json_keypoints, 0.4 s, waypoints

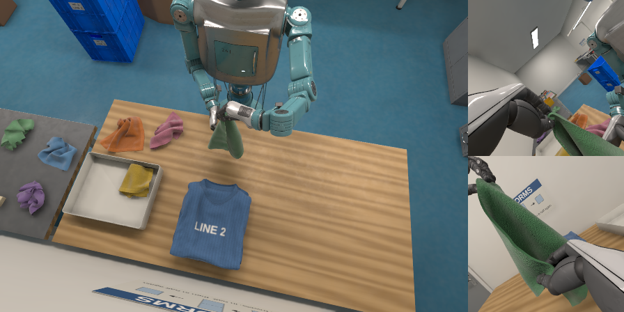R 478 47 992, 36 91 -19, 93 -36 0, 0, tips 17 43 122, 22 55 125, 5 51 124. L 535 42 1209, -10 -52 -85, 15 84 -53, 0, tips 16 -44 123, 22 -58 126, 4 -48 122. Base. Camera 971 168 1982, -36 -8 -93, -20 98 -1
{"right": {"points": [435.5, -62.7, 1015.4, 469.1, 50.6, 992.0, 487.7, 43.3, 992.1], "thumb": [17.3, 43.4, 122.3], "index": [21.8, 55.0, 125.0], "middle": [4.9, 50.7, 123.6]}, "left": {"points": [546.2, 104.2, 1311.3, 536.2, 50.4, 1204.1, 533.3, 33.6, 1214.7], "thumb": [15.7, -44.0, 122.6], "index": [22.2, -58.2, 126.3], "middle": [4.2, -47.7, 121.9]}, "base": [0.0, 0.0, 0.000]}

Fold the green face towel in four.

{"right": {"thumb": [21.2, 77.1, 102.1], "index": [18.9, 29.4, 111.7], "middle": [4.9, 41.5, 118.2]}, "left": {"points": [546.1, 104.4, 1311.5, 536.2, 50.5, 1204.2, 533.2, 33.8, 1214.8], "thumb": [17.7, -63.5, 112.8], "index": [19.8, -38.7, 117.6], "middle": [4.7, -46.6, 120.7]}, "base": [0.1, -0.1, 0.000]}
